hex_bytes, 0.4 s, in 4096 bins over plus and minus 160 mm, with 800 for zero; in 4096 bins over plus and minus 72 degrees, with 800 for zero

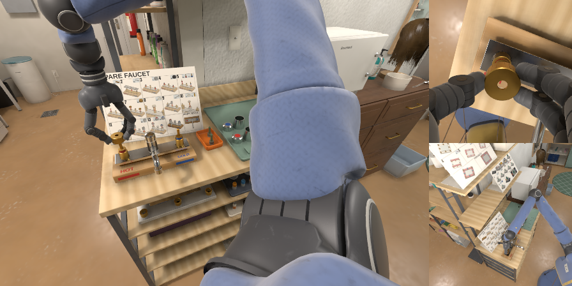R -325 363 513, 0 100 0, 78 0 63, 31, tips 0 -27 176, 15 26 178, -15 26 178. Base. Head -56 37. Camera 521, 0 61 79, 100 0 0

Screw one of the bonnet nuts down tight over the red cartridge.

802800870800800800E4D800800800800800800800800800800800800800800
